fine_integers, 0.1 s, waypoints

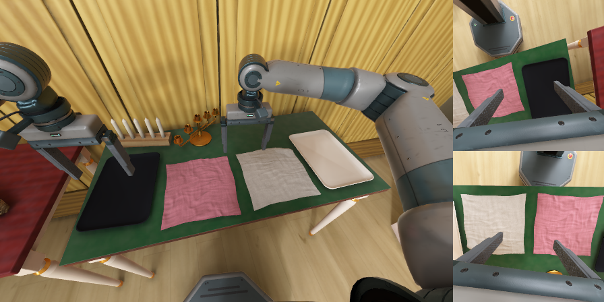R 545 -104 218, 0 -1 -100, 0 100 -1, 128. L 428 304 277, 0 -1 -100, 0 100 -1, 128. Base. Camera 135 0 642, 68 -6 -73, -9 -100 1
54508,-10355,21797,6,-31393,96,12800,42760,30415,27678,-5,-31383,102,12800,0,0,0

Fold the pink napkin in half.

54521,-10585,21776,-3,-31403,13,12800,42774,30187,27760,-6,-31399,17,12800,96,-1488,147
